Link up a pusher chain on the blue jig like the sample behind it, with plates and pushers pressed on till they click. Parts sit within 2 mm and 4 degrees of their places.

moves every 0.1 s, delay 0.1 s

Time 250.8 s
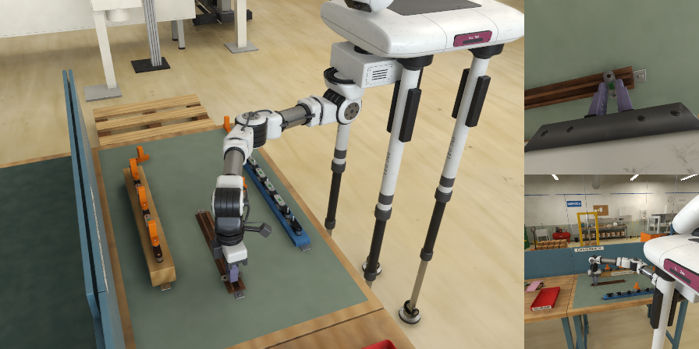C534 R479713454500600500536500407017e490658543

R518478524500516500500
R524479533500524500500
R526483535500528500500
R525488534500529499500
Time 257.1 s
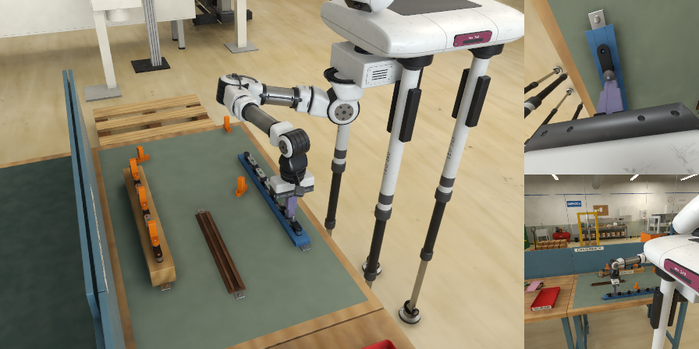C534 R518706505500600500407500463000e475648584

R500517500
hold
hold
R500512500
R500507500
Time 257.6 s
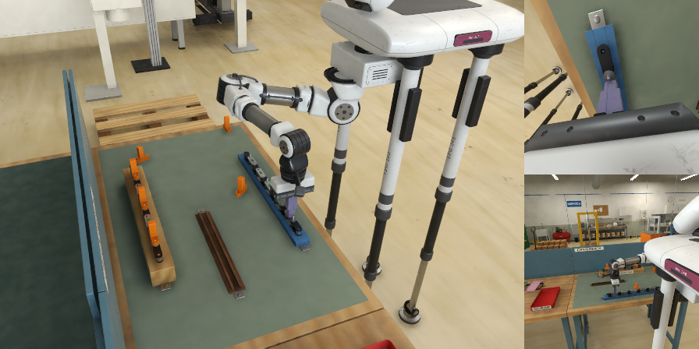C534 R518707505500600500407499463000e475648584

R500502500
R500497500
R499488501
R496478504500502500500
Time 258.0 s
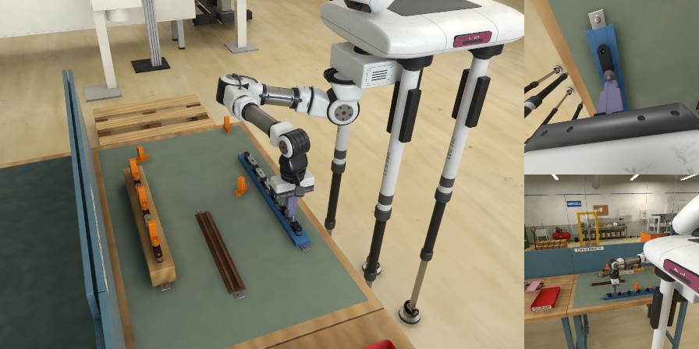C534 R518705505500600500407500463000e476647584

R488472513500506500500
R478471524500512500512
R470482533500519500500e500494546
R465495538500525500529e501501552
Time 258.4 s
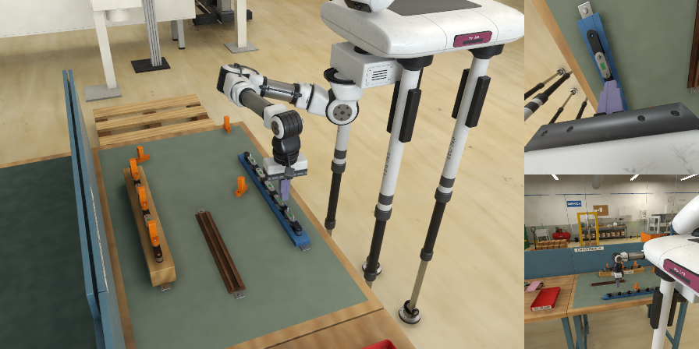C534 R510694514500600500402500479000e476642597

R465504539500527500500
R466507538500528500521
R466508537501528500500
R465508537501528500500
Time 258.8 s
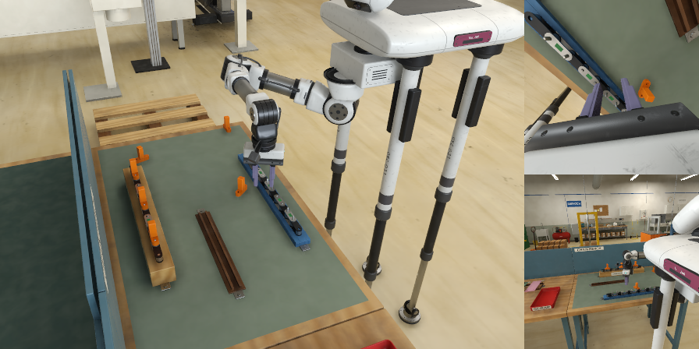C534 R496696531500600500402500519034e479643619

R467507536500524500500
R471506532500519500500
R478505524501513500500
R485504516501507500500
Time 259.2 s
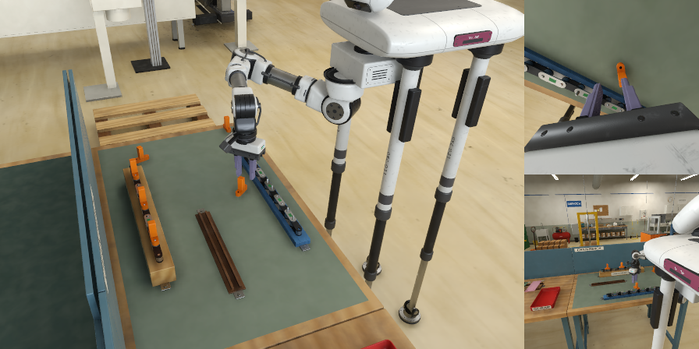C534 R485699543500600500411501545034e483644632

R492502508500503501500
R497500503
hold
hold
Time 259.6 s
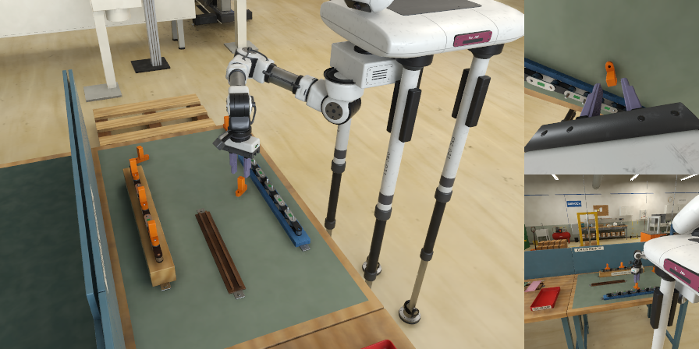C534 R482699546500600500413500549034e485644636

hold
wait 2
R500507500500499500500
R501514501
R501519500
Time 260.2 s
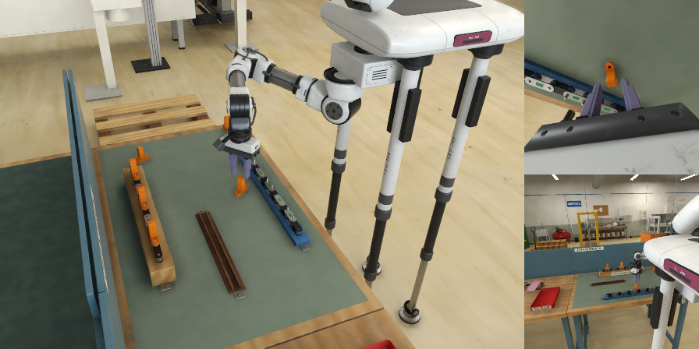C534 R482702546500600500412500548034e485646636

R501520500
R500517500
R500512500
R500506500
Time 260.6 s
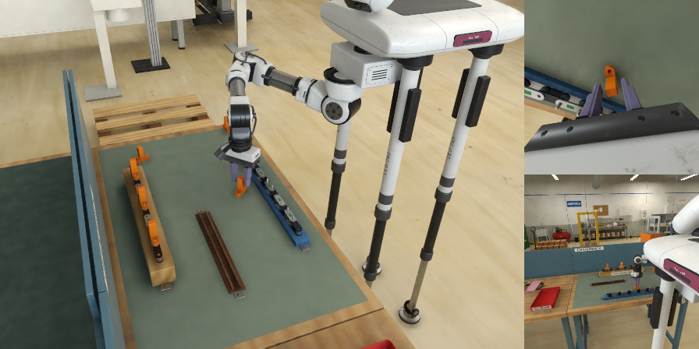C534 R482709546500600500412500548034e484649636

hold
hold
R500500500500499500466
hold
hold
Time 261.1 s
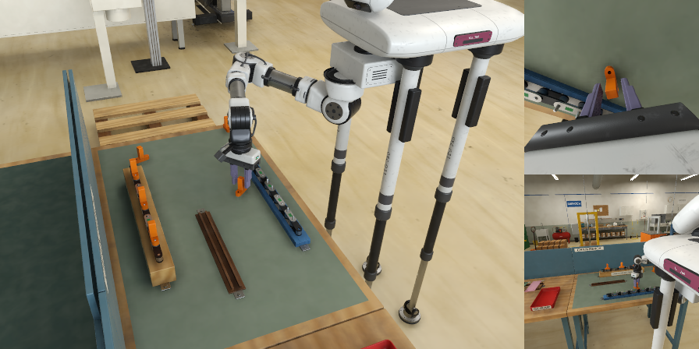C534 R483709546500600500412500547034e484649636

hold
hold
hold
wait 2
R504491499500497500500
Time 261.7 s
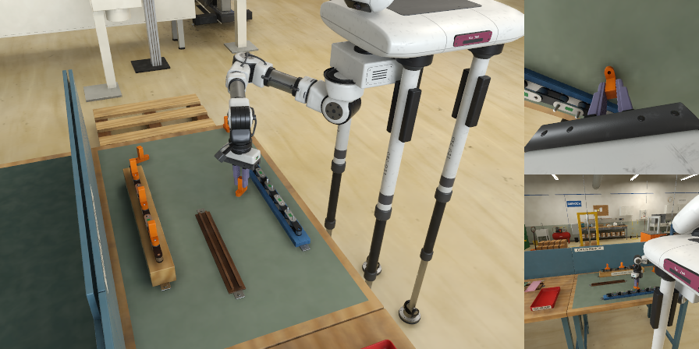C534 R483709546500600500412500547017e484649636

R509481498500493500500
R516473497500485500500
R521472495500478500500e498494492
R522476495501474500500
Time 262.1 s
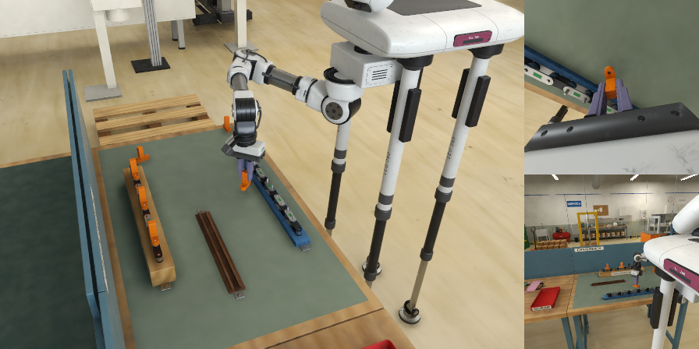C534 R488700545499600500404499529017e484646634

R521482495501472499500
R520487495500472499500
R520491496500473500500
R520495496500475500500
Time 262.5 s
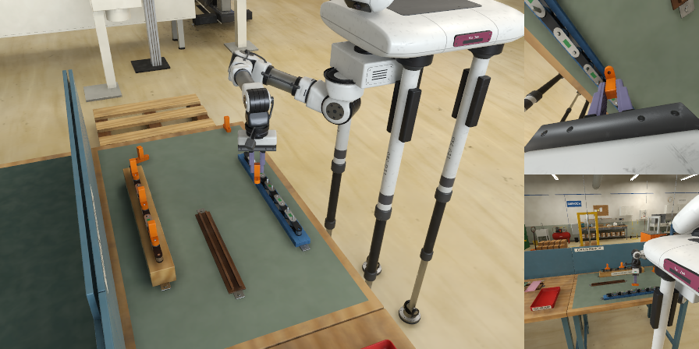C534 R497694543500600500401500489017e482645631

R519499496500478500500
R516502496500484500500
R512503497500490500500
R507503498500495499500
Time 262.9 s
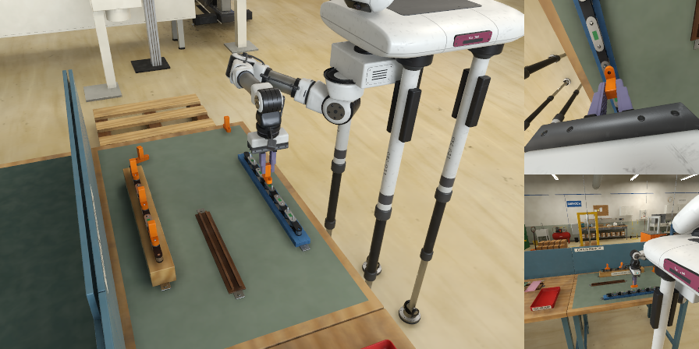C534 R504694541500600500406500465017e481646627

hold
R500500500500500500500
hold
hold
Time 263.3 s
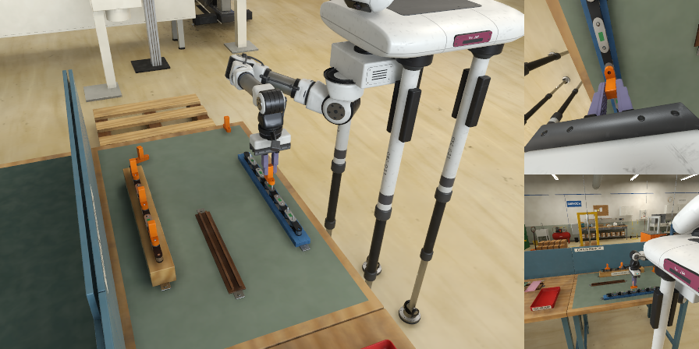C534 R504694541500600500407500463017e480647627

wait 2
R500501500
R501503500
R502504500
R501505500
